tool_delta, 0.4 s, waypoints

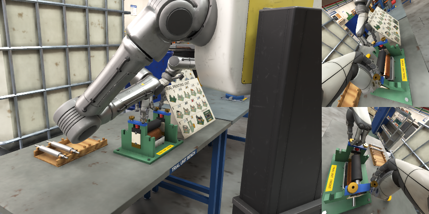R -14 360 1333, 2 100 1, -94 2 -35, 16, tips 16 34 134, 27 66 135, 6 67 135, -11 44 64. L -68 361 1128, -1 100 -1, 1 -1 -100, 16, tips 16 -34 134, 27 -65 135, 7 -66 134, -11 -44 65. Base. Camera 539, 1 26 97, 100 -2 0

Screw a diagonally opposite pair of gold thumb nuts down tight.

R501501499498501605485t501518495i497490497m500492497r500501497 L499500500502501605486t501479493i497509497m499509496r500498496 B500500500
